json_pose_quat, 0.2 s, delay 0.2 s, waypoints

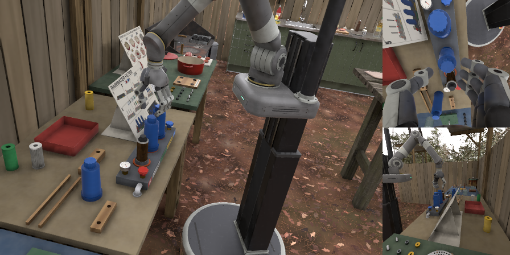R 516 -12 247, 0 0 -100, -84 55 0, 61, tips 0 -43 176, 30 41 178, 0 41 178, -30 41 178. Base. Camera 595 1159 813, -19 -86 -48, -98 15 12
{"arm": {"position": [0.516, -0.012, 0.247], "rotation": [0.001, -0.477, 0.879, 0.000], "gripper": 0.061, "thumb": [0.000, -0.043, 0.176], "index": [0.030, 0.041, 0.178], "middle": [0.000, 0.041, 0.178], "ring": [-0.030, 0.041, 0.178]}, "base": [0.000, 0.000, 0.000]}

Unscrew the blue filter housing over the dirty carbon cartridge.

{"arm": {"position": [0.516, -0.012, 0.232], "rotation": [0.000, -0.479, 0.878, 0.000], "gripper": 0.057, "thumb": [0.000, -0.041, 0.176], "middle": [0.000, 0.039, 0.178], "ring": [-0.030, 0.039, 0.178]}}
